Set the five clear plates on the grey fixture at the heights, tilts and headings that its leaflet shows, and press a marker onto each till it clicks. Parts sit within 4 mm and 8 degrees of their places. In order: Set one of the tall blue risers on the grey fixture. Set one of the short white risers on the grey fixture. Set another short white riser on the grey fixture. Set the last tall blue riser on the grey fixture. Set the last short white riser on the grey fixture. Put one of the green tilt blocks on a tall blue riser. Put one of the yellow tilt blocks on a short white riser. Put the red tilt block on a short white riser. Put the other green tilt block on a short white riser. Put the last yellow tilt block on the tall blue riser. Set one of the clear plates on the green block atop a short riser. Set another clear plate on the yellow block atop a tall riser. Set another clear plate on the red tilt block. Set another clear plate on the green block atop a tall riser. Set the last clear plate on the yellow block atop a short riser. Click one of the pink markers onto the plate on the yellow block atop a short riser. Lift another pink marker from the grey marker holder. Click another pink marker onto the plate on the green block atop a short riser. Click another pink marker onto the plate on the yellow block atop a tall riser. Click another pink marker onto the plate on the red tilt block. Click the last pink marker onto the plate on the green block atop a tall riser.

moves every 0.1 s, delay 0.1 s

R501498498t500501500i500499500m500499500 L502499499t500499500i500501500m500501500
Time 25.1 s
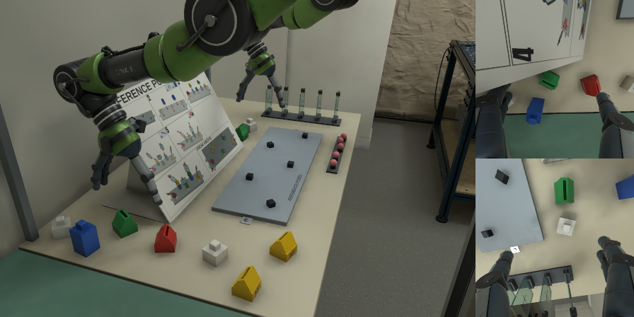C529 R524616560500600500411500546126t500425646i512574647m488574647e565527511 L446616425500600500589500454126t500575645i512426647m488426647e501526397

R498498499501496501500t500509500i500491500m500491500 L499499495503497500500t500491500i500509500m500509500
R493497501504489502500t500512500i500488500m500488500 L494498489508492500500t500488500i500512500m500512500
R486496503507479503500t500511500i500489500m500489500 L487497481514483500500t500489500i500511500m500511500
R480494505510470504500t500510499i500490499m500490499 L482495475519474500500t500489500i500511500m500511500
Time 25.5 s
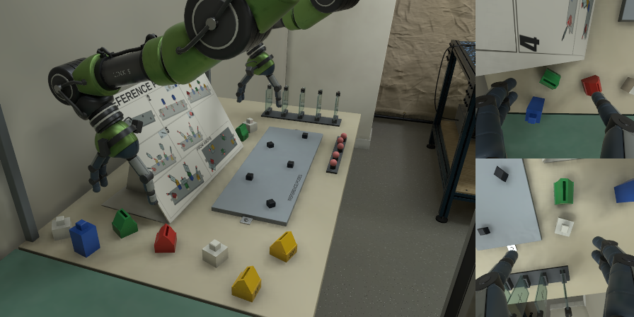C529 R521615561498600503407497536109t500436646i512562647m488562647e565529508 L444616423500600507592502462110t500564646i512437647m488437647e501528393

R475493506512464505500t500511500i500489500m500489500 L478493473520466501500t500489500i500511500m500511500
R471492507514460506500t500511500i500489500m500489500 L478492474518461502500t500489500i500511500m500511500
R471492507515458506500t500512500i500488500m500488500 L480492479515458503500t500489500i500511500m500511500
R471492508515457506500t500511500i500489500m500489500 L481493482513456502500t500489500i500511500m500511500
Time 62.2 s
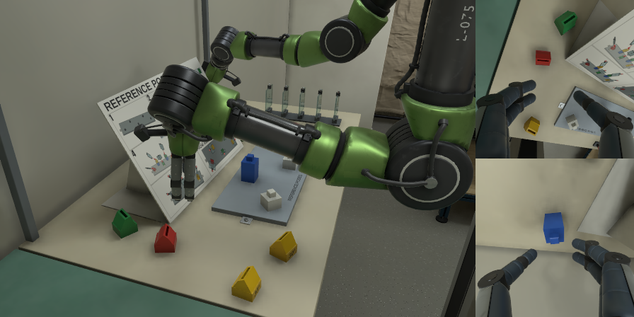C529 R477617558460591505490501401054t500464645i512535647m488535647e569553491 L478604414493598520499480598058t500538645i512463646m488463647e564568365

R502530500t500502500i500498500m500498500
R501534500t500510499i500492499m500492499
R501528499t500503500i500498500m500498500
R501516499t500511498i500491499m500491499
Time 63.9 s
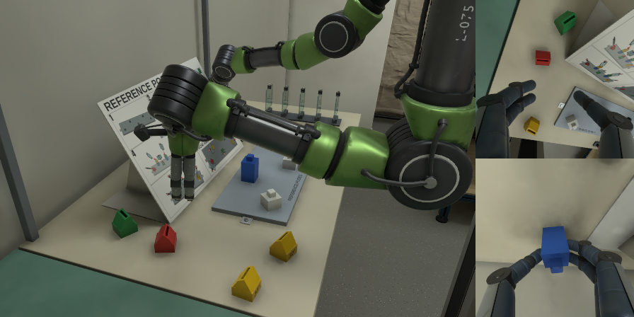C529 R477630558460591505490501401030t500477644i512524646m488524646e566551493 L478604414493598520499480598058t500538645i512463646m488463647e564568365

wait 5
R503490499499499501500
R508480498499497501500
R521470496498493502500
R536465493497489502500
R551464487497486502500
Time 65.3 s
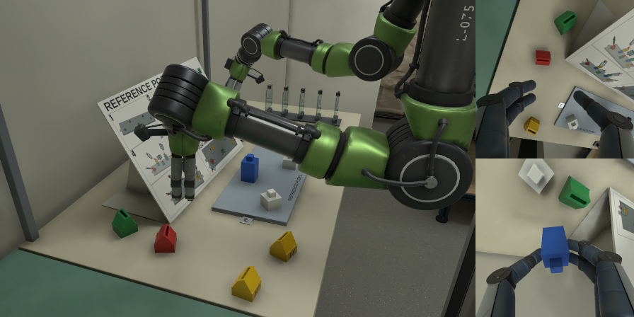C529 R497614551457590492510496401030t500477644i512524646m488524646e589563483 L478604414493598520499480598058t500538645i512463646m488463647e564568365

R562499444500483499500
R559511443500483499500
R554520445500484498500
R542525456501486498500
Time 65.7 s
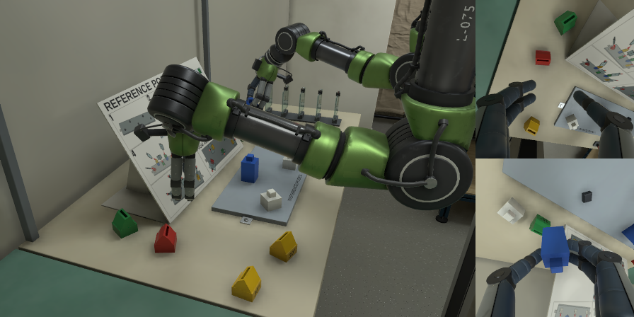C529 R517612533460590485529497404030t500477644i512524646m488524646e609568467 L478604414493598520499480598058t500538645i512463646m488463647e564568365

R530524469501489498500
R517517483
Rt500516495 L500500500
R503502497499499500500
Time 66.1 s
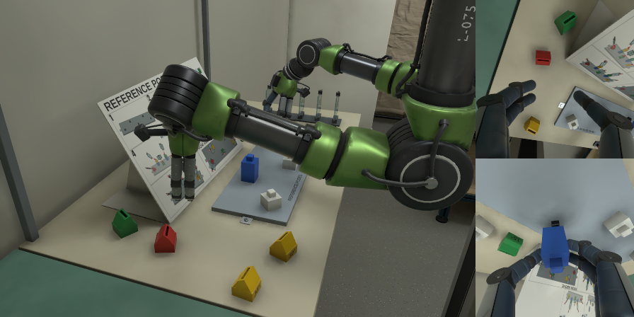C529 R529620521464591481542497409030t500477644i512524646m488524646e619568457 L478604414493598520499480598058t500538645i512463646m488463647e564568365

hold
hold
hold
R501502499501500501500
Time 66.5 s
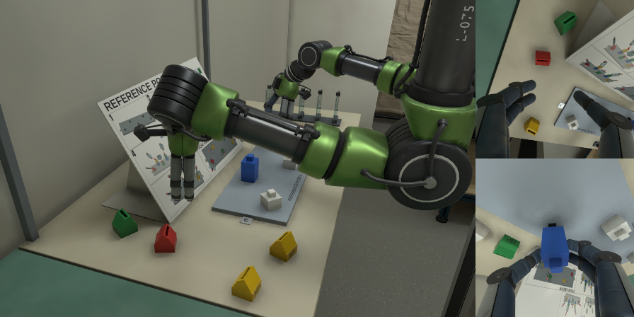C529 R529621520464591479542496409030t500477644i512524646m488524646e620567457 L478604414493598520499480598058t500538645i512463646m488463647e564568365

R501505499502500501500
R501506499
R501506500t500515495i500485495m500486495
R501506500
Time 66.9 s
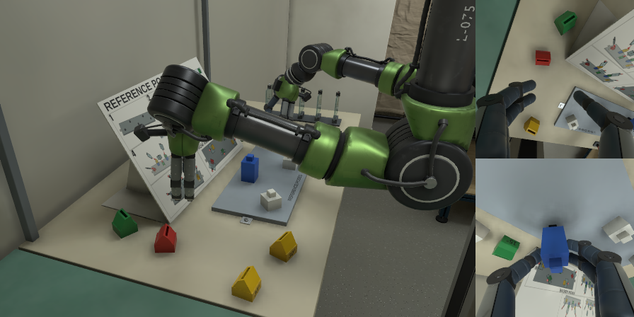C529 R529622520464591481542498409030t500477644i512524646m488524646e620567456 L478604414493598520499480598058t500538645i512463646m488463647e564568365

R501506500
R501507499t500516495
R501509499
R501509499
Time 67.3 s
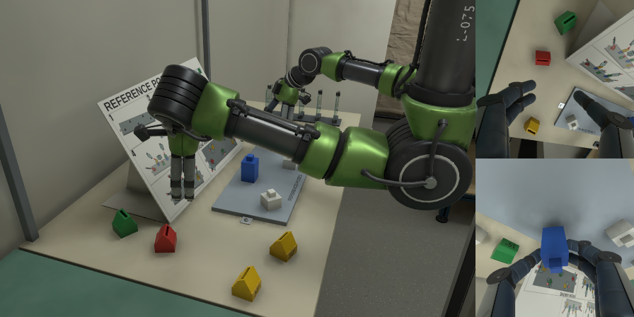C529 R529625520464591481542498409030t500476645i512524646m488524646e620567456 L478604414493598520499480598058t500538645i512463646m488463647e564568365

R501507499
R501504499
hold
hold
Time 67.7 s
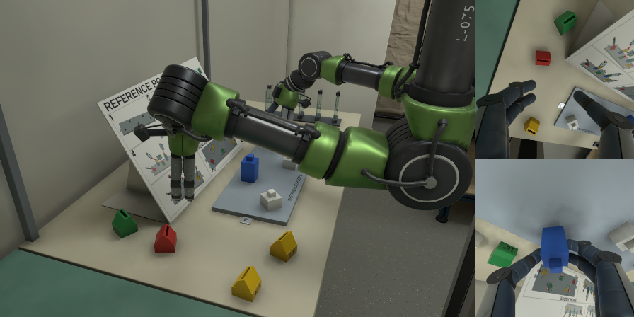C529 R529627520464591481542498409030t500476645i512524646m488524646e620567456 L478604414493598520499480598058t500538645i512463646m488463647e564568365

Rt500512497i500489497m500489497
Rt500504499i500496499m500496499
Rt500499500i500501500m500501500
Rt500498500i500502500m500502500
Rt500497500i500503500m500503500
Ri500503500m500503500
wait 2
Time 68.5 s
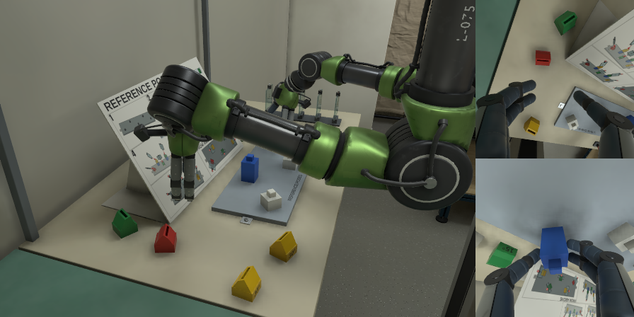C529 R530627520464591481542498409039t500472645i512528646m488528646e620567456 L478604414493598520499480598058t500538645i512463646m488463647e564568365

R501497500t500496500i500504500m500504500
R501488500t500492500i500507500m500507500
R501478500
R500467503502497496500
R499462509504495491500
